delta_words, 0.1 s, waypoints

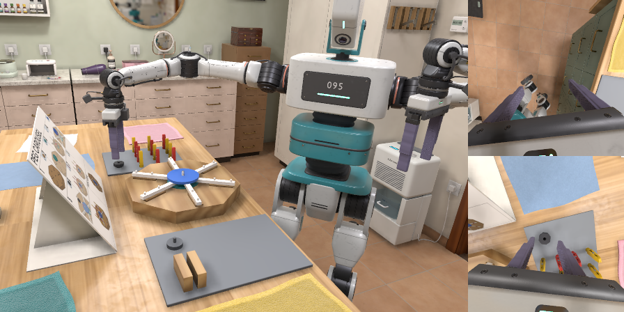R -389 498 1196, 1 100 1, -2 -1 100, 58. L 468 335 833, 0 100 -1, -76 0 -65, 115. Base. Camera 1442, 2 38 92, 100 -5 0

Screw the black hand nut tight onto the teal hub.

R down 4 near 2 tipaway 0 L right 1 cw 1 B500500500
